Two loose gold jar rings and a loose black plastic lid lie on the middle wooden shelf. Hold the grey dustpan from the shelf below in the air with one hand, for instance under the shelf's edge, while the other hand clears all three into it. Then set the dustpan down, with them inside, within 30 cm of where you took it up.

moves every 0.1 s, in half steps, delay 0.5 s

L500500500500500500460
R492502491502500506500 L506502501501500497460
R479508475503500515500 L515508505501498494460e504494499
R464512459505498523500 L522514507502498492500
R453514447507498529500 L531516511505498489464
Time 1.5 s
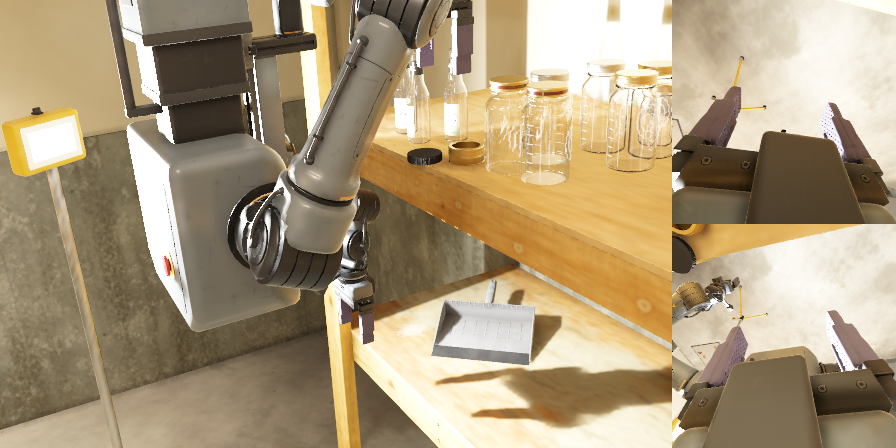C520 R538545542500600500543500410094e518511471 L495698603500600500543500410094e453608657

R448516439508496533500e535534415 L534520511506498487500
R447516437508496538500 L538520511505496485500
R445516438508496538500 L536522515506496487500
R444516436508494538500 L538520514507496486500
R447514437508492538500 L539520512507496486500
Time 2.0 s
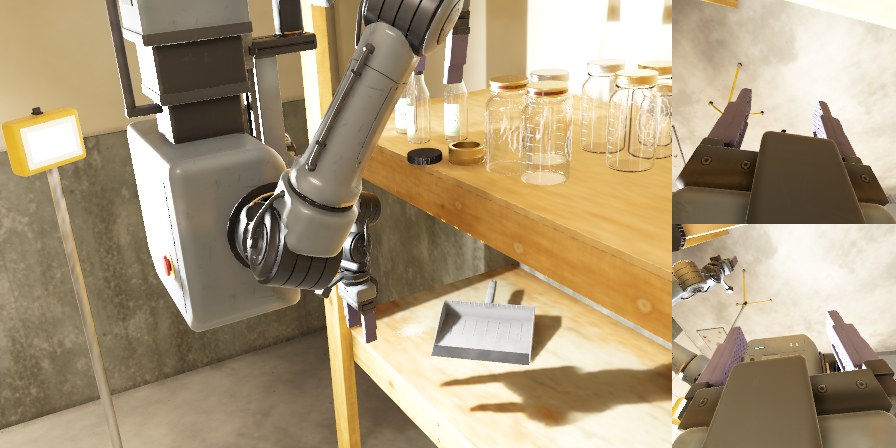C520 R533547535487599503543509410094e520512463 L499700604505600502544499410064e453607657

R449512438510492537500 L539522512506494484500
R449512438510494537500 L540522514506494484500
R451512439510494537500 L540522514507494486500e510508493
R457510445510492534500 L539520512507494486500
R463508450510492529500 L538518514508494487500
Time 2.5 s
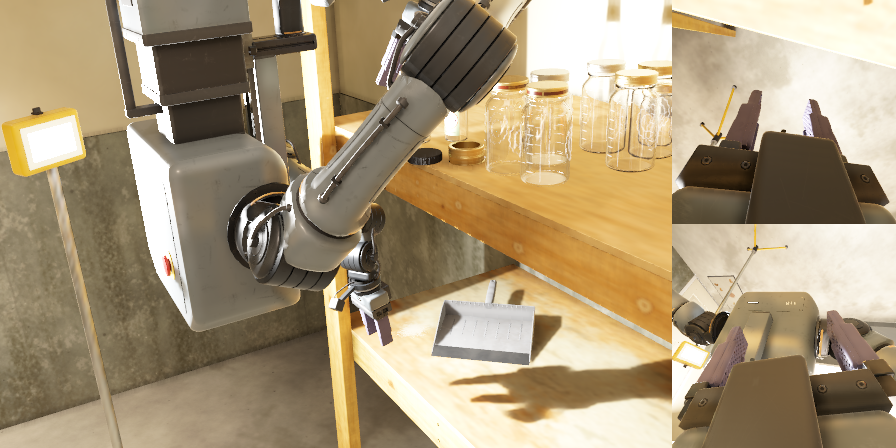C520 R518552518454588509540530414094e528523440 L509706608517598508547499412050e454610656

R467508457509494528500 L532518512507494488500
R471506464508496523500 L533518510507494488500
R473504465510496522500 L534518511510494489500
R472504461512498526500 L542520513510492486500
R476502463516502528500e484572465 L551526519512488485500
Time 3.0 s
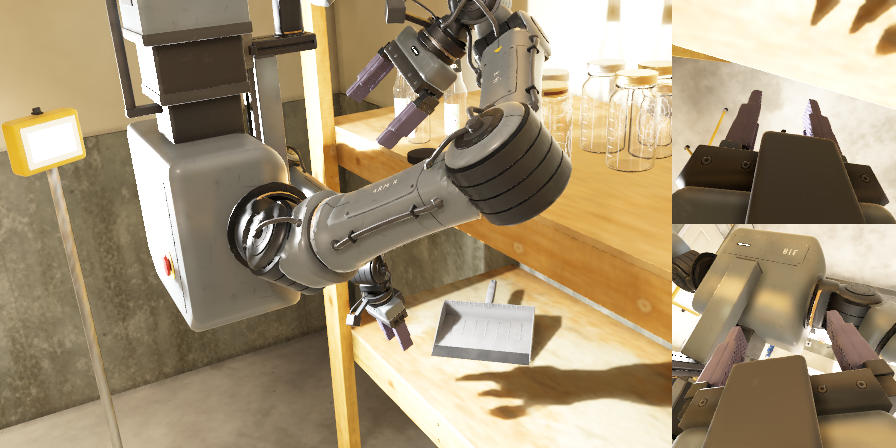C520 R505554501427568513533550420094e536547419 L520712611530594516552498414050e456614654

R485498477518510527500e458548451 L558530522516482485500
R498494494514518522500 L561528520519480485500
R514490515510524512500 L548522514515482490500e541526461
R524490530506526506500 L534516511513484494500
R529490533501526502500 L527510511509486496500
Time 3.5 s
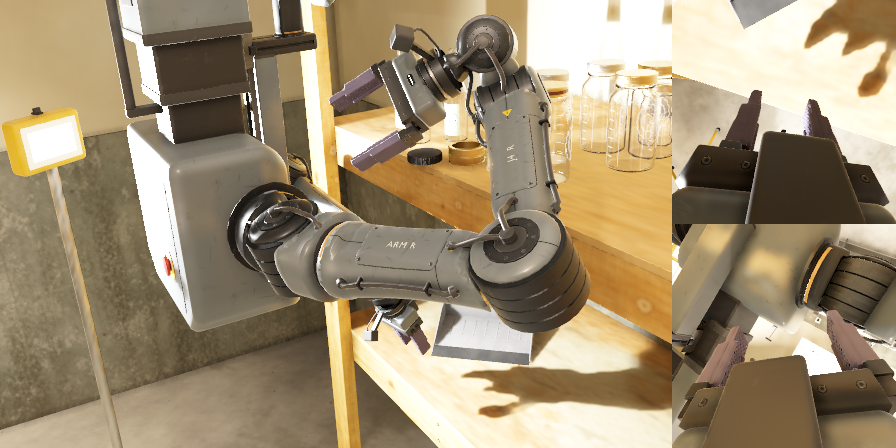C520 R497556491413547517521565427094e540572411 L531717615539588526558499418050e459619651

R531490537499524498500 L519508507506488498500e508526476
R534490540497524495500 L514506507507490500500e500528478
R536492541494526494500 L512506504507490500500e502526477
R539492544492528496500 L512504504504490499500e505522478
R542490549491528494500 L512504504506488501500e505522478
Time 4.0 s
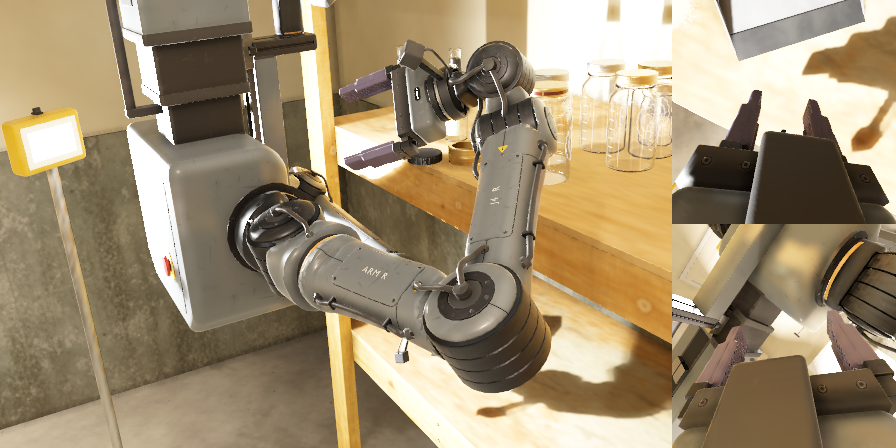C520 R499554493413532538498574432094e527580399 L544724620541579545571504429050e469626641

R546490556490530492500 L512504507506488501500e504526473
R551492560486534490500 L511504502506486501500e506524472
R553492563483534489500 L509502506506486501500e506524470
R553494563482534488500 L511502505506486501500
R553498563482532488500 L511504505507484503500
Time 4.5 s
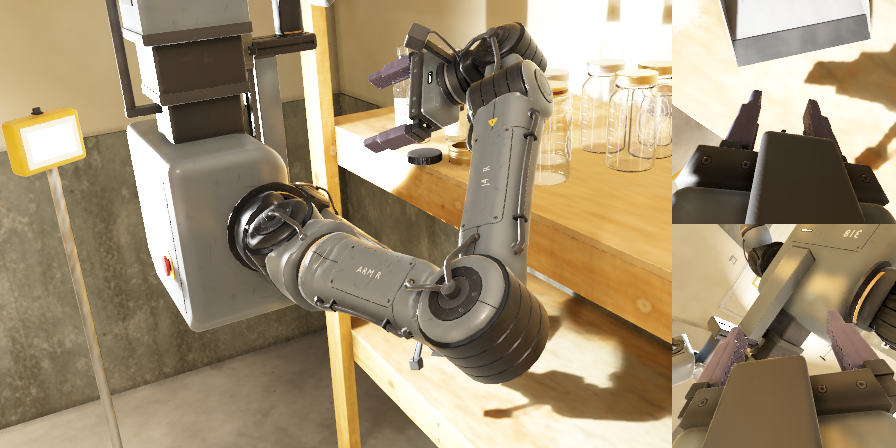C520 R509552504426537556484571431094e526577398 L548725621536577553578507437050e471633634

R548500555482528488500 L509504503506486501500
R539502544483522489500 L509504503503488501500
R525504531487514492500 L506502506503490501500
R513502516
R503500505
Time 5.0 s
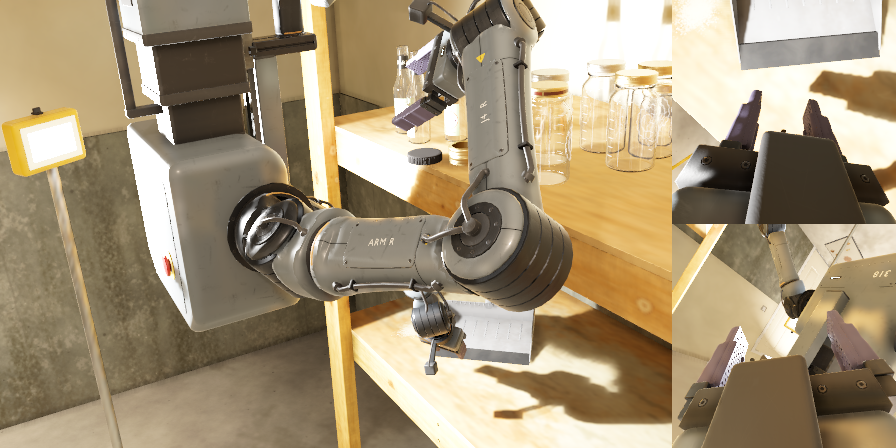C520 R523550521449552569469563429094e533565407 L551726623527574562585512449050e473639627

R501500502500502500500
R500500500
hold
B502501502
B512507510
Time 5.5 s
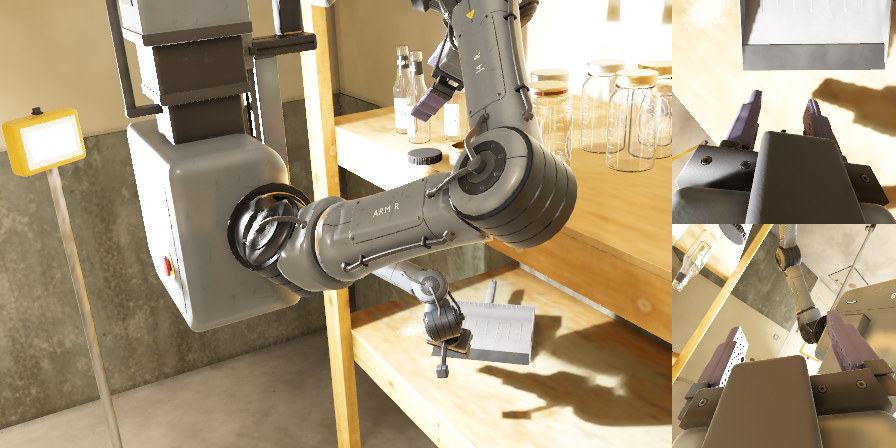C520 R530550529462562569463558427094e537553416 L553727624521573566589514457050e476642620

B525515521
B536522531
B541525536
B540524534
B532519527
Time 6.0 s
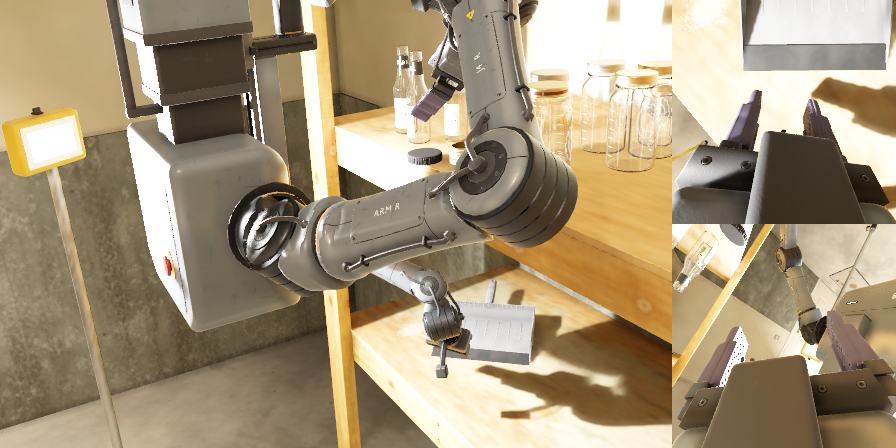C520 R531551530463562569463558427094e537553417 L552727624520573565589514457050e476642621

B519511516
hold
hold
L499502496
hold
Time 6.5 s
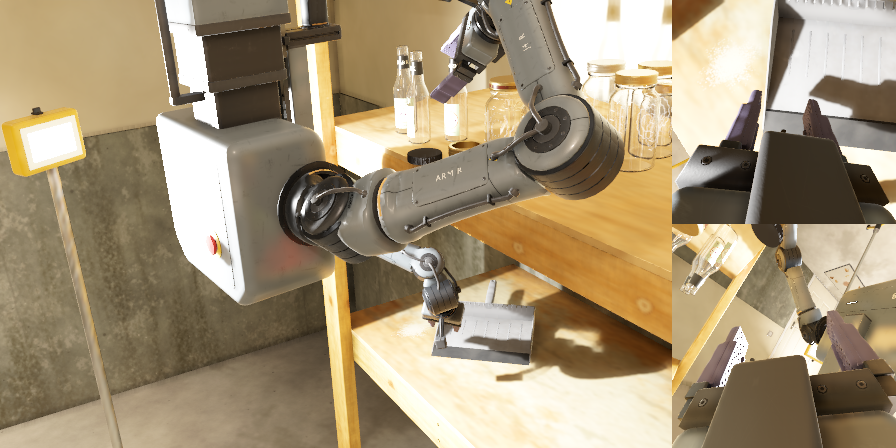C520 R541550560455562564472558424094e559553446 L552727657513572568594514468050e476642642

hold
hold
L504498521498500497500
L506494546496500491500
L508488567494500487500
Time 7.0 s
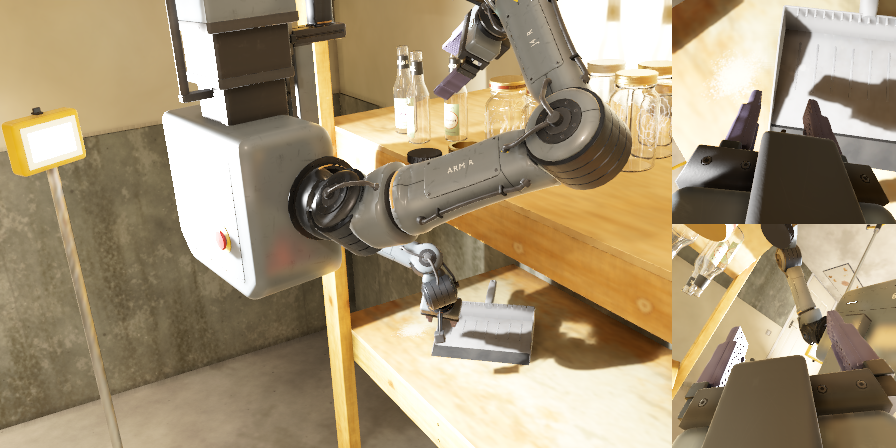C520 R542551564454562563473558423094e564553454 L551727661511573568594514469050e476642647

L508488571492502488500
L510488566493502490500
L508490552496500491500
L504494528
L500498507499500498500
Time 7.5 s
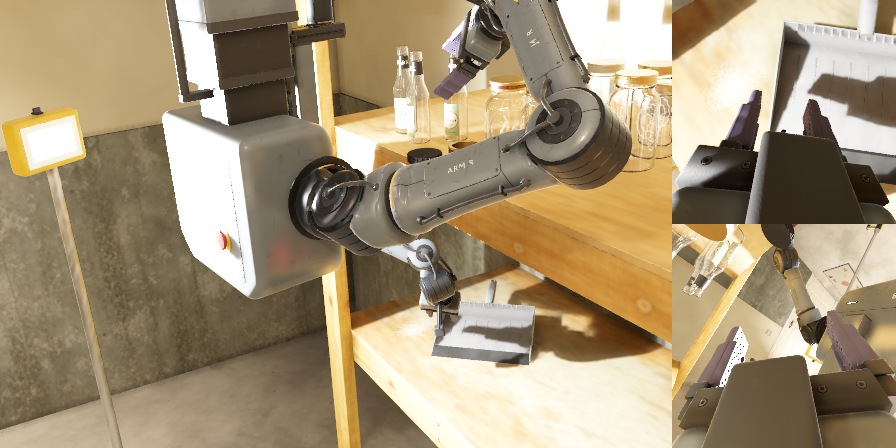C520 R542550564454562563473558423094e564553454 L552726668515573566595509469050e475640650

hold
L500500500
L501504502
L503518508
L503532515e517502486
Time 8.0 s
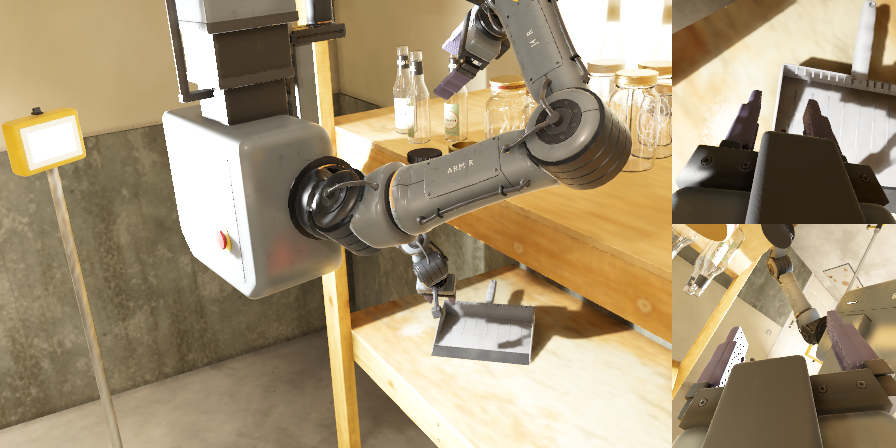C520 R542551564454562563473558423094e564553454 L554724681521575563595500469050e471634658

L503540519500498500500e521504481
L506542520e522510476
L504540517e518512474
L504532514
L503526512
